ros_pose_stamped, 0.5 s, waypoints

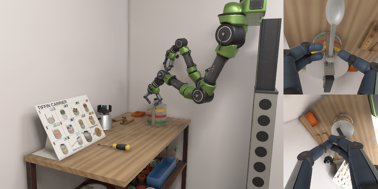R 581 -221 1242, 26 0 -97, -87 43 -23, 0, tips 0 -5 145, 12 4 146, -12 5 146. L 612 -18 993, 8 -13 -99, 100 5 8, 29, tips 0 23 129, 12 -23 130, -12 -23 131. Base. Camera -40 1642 1342, 40 -90 -15, -91 -41 2
right_pose: {position: {x: 0.5812, y: -0.2206, z: 1.2417}, orientation: {x: -0.527, y: 0.839, z: -0.069, w: 0.112}}
right_gripper: {position: 0.0000}
right_thumb: {thumb_x: 0.0000, thumb_y: -0.0046, thumb_z: 0.1448}
right_index: {index_x: 0.0115, index_y: 0.0038, index_z: 0.1465}
right_middle: {middle_x: -0.0115, middle_y: 0.0050, middle_z: 0.1460}
left_pose: {position: {x: 0.6117, y: -0.0183, z: 0.9927}, orientation: {x: 0.690, y: 0.719, z: -0.019, w: 0.077}}
left_gripper: {position: 0.0291}
left_thumb: {thumb_x: 0.0000, thumb_y: 0.0234, thumb_z: 0.1290}
left_index: {index_x: 0.0115, index_y: -0.0228, index_z: 0.1303}
left_middle: {middle_x: -0.0115, middle_y: -0.0227, middle_z: 0.1307}
base: {forward: 0.0000, left: 0.0000, turn_left: 0.000}

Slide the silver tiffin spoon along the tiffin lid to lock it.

right_pose: {position: {x: 0.5813, y: -0.2207, z: 1.2417}, orientation: {x: -0.527, y: 0.839, z: -0.069, w: 0.112}}
right_thumb: {thumb_x: 0.0000, thumb_y: -0.0031, thumb_z: 0.1444}
right_index: {index_x: 0.0115, index_y: 0.0024, index_z: 0.1460}
right_middle: {middle_x: -0.0115, middle_y: 0.0030, middle_z: 0.1454}
left_pose: {position: {x: 0.6118, y: -0.0104, z: 1.0259}, orientation: {x: 0.690, y: 0.719, z: -0.018, w: 0.076}}
left_gripper: {position: 0.0295}
left_thumb: {thumb_x: 0.0000, thumb_y: 0.0239, thumb_z: 0.1288}
left_index: {index_x: 0.0115, index_y: -0.0229, index_z: 0.1302}
left_middle: {middle_x: -0.0115, middle_y: -0.0228, middle_z: 0.1306}
base: {forward: 0.0000, left: -0.0001, turn_left: 0.000}
